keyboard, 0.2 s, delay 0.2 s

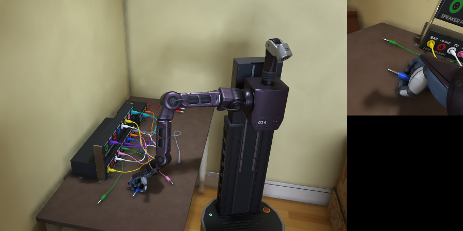R -158 1052 1176, -15 91 -40, -94 0 35, 14, tips 14 21 91, 14 58 92, 5 36 62, -8 34 55, -18 32 50. Base. Camera 1054, 1 48 88, 100 -1 0

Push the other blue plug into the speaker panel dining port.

> w1 x1
